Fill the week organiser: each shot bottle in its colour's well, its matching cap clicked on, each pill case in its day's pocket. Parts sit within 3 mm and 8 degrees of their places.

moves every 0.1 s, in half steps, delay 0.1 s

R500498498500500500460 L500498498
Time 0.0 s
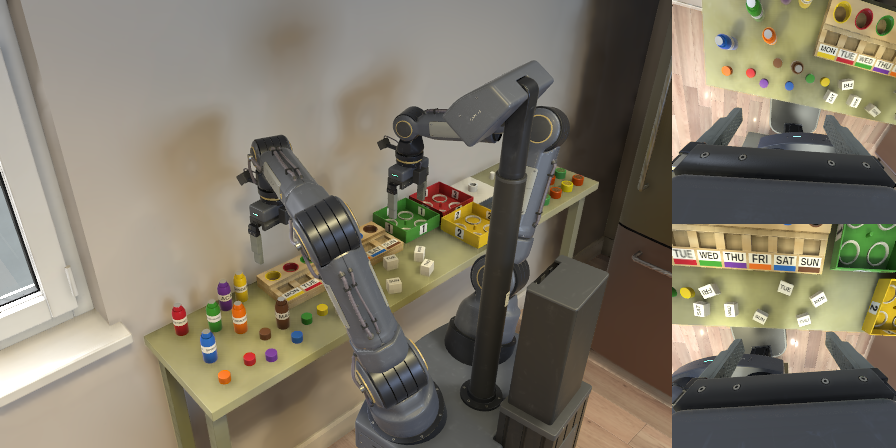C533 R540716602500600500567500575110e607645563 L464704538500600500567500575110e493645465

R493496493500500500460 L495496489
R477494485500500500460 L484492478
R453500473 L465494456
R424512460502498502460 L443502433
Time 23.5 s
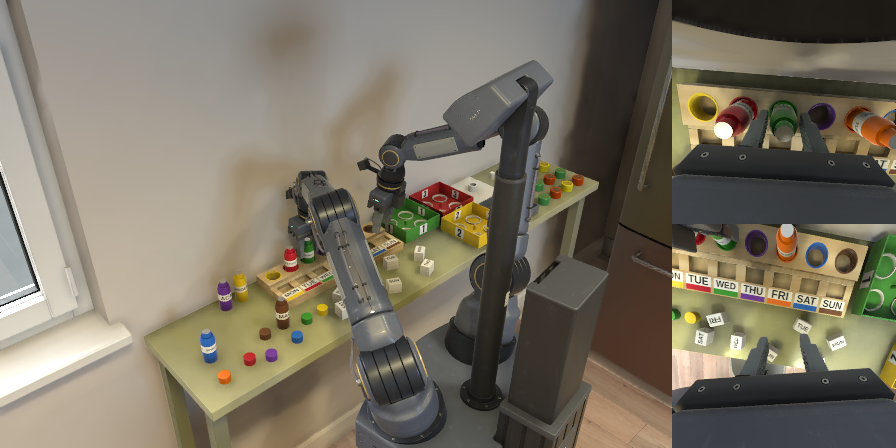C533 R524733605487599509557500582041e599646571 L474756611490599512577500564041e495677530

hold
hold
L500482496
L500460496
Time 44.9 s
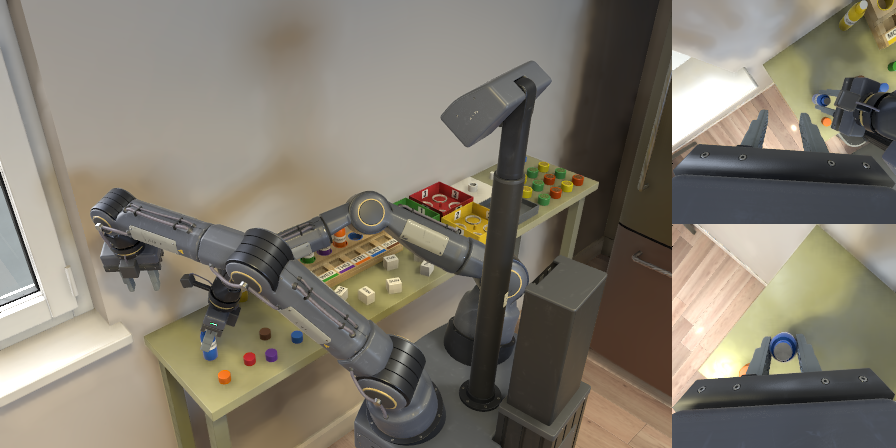C533 R419758524463593503507500600031e514686549 L394713519499596526600500505041e465662469

R558458575500502500500 L553536584500480500500
R567466586500504500500 L555540586500478500500
R571472590e563450571 L557540587500478500500
R571474590500504500500e565456569 L555540584500476500500
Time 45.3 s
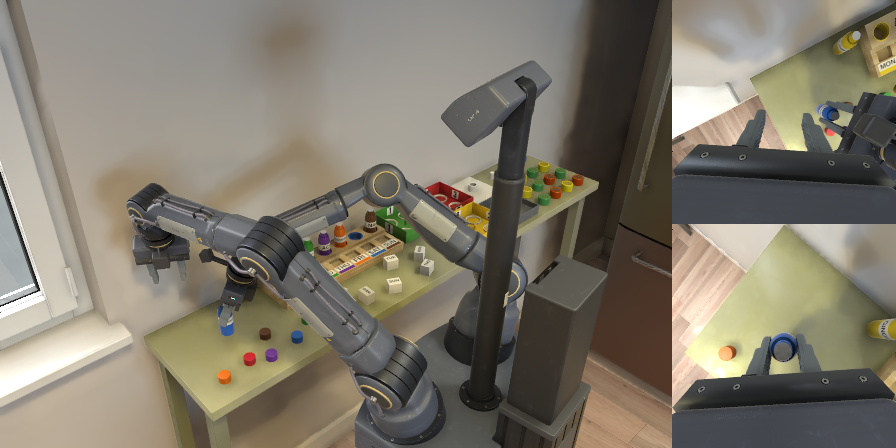C533 R430750538463593503509500600031e524674561 L404720535495597526598500518048e470659473

R571474590 L555540586500476500500
R571472590500504500500 L555540586500476500500
R571474590 L555540586500476500500
R569474588500504500500 L553540584500478500500
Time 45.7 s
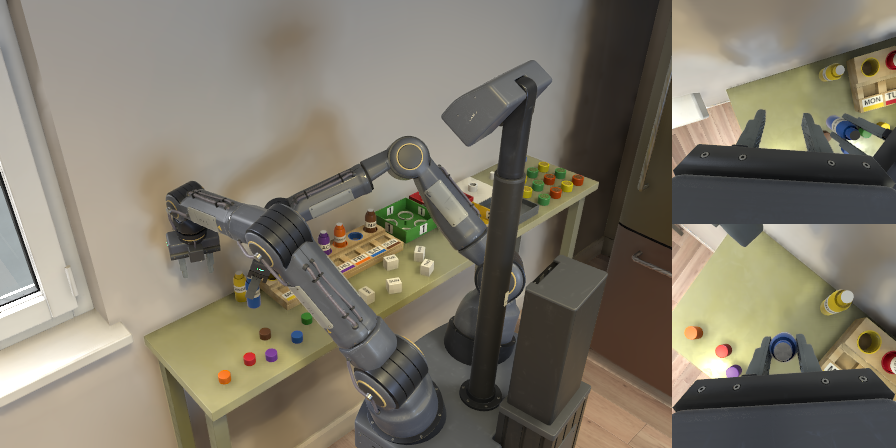C533 R444745557462593504511500599031e538665574 L414729553491597524594500535048e472658482

R569474588500504498500 L553540584502478500500
R571474590500504498500 L553542582502478500500
R570474592500504500500 L550546576500482500500
R570474592500504500500 L541546563500486500500
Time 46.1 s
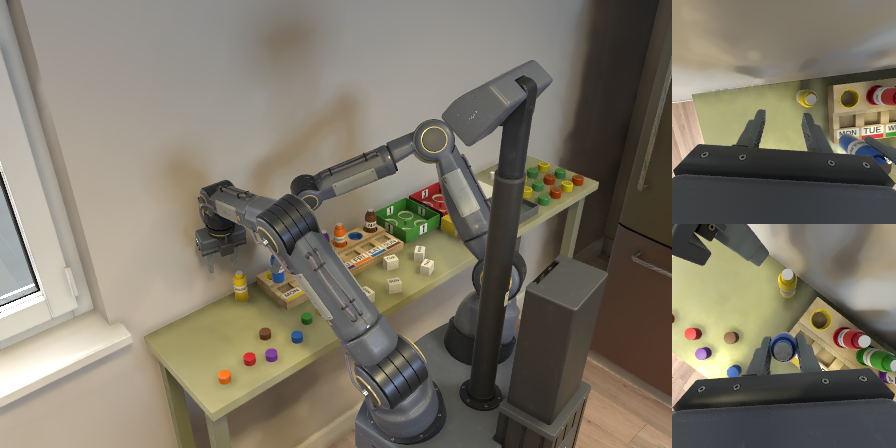C533 R460739578463593505514500599031e558658584 L426739572487597523586500551048e476661498

R569474588 L526540541
R569472588500504498500e568494523 L514528520
R567474588 L506514505
R569474590502504500500
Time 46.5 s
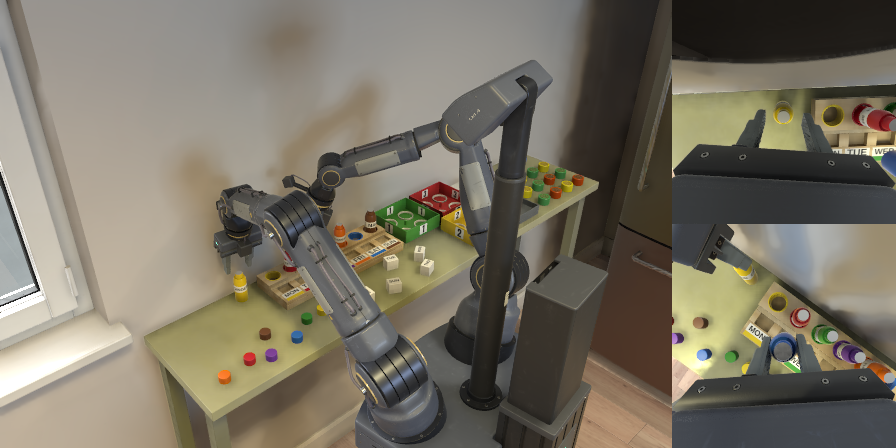C533 R472735594463593506516500599031e569657587 L431746580486597522584500555048e477663503

R569474588502504500500
R569476586500504500500
R567480588500504500500
R570484592500504500500
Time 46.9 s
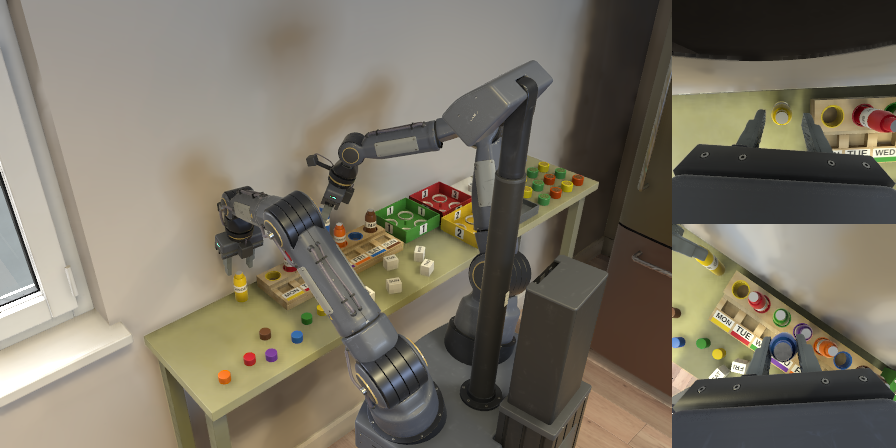C533 R488729615463593507519500598031e584655589 L431747580486597522584500555048e476664503

R569492590
R567504588500504500500
R558534575
R546562557
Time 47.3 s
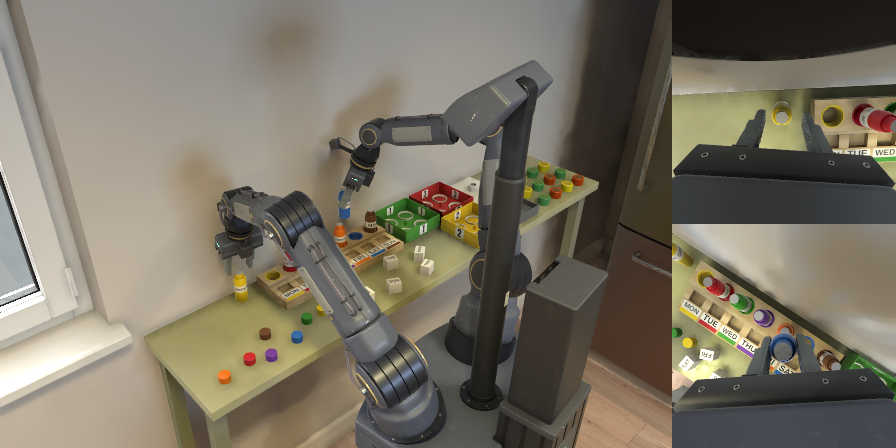C533 R502729634463593508522500598031e590657591 L431747580486597522584500555048e476664503

R529584533
R513588511
R502568498e491522527
R498542496e494516519
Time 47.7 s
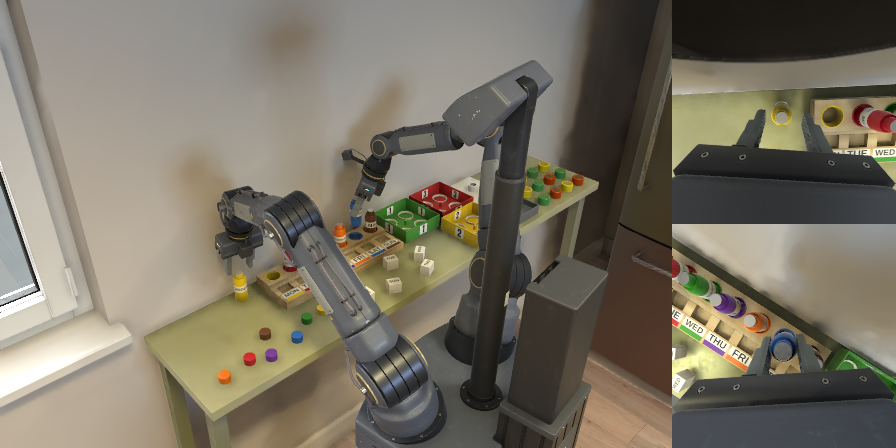C533 R507744640463593508522501598031e590660595 L431747580486597522584500555048e476664503

R500518498e495510510
Re496504504
L500498498
hold
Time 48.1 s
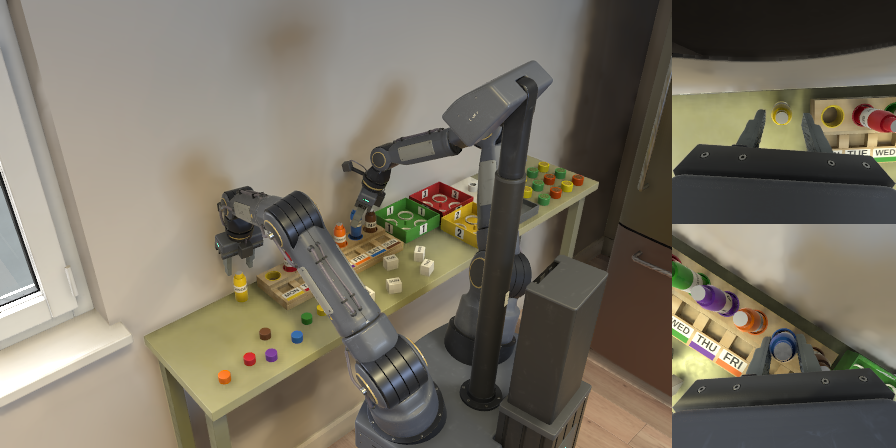C533 R507750640463593508522500598031e589662598 L431747580486597522584500555048e476664503

hold
hold
R498498496
R497498494 L498500496
R499498494
